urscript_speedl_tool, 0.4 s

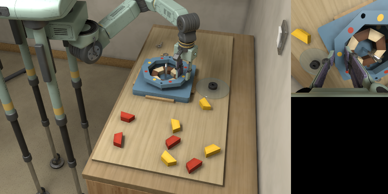R 163 819 1107, 0 100 0, -81 0 59, 27. Base. Camera 1771, 0 65 76, 100 0 0

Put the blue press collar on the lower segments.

speedl(in_tool([0.002, 0.000, 0.026, 0.00, 0.00, 0.00]), a=5)
rq_move(253)
set_base([0.000, 0.000, 0.000])
